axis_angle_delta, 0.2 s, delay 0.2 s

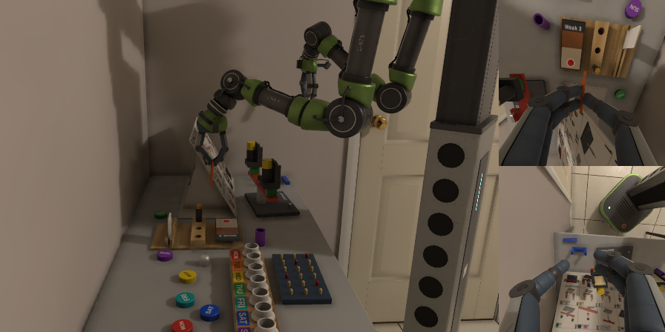R 482 -222 367, 0 0 -100, -77 64 0, 35, tips 0 -27 145, 12 25 146, -12 26 147. L 506 300 218, 0 -1 -100, 74 67 -1, 0, tips 0 8 144, 12 -8 146, -12 -7 147. Base. Camera -334 1276 578, 56 -78 -28, -81 -59 2

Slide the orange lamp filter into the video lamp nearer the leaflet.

right position: 0.0 0.0 0.0; gripper: 3.5; thumb: 0.0 0.0 0.0; index: 0.0 -0.1 0.0; middle: 0.0 0.0 0.0
left position: -2.5 -11.7 5.3; rotation: -0.50 0.47 0.73 2.8; thumb: 0.0 -1.9 -1.1; index: 0.0 1.4 -0.7; middle: 0.0 1.6 -0.8
base: 0.0 0.0 0.0
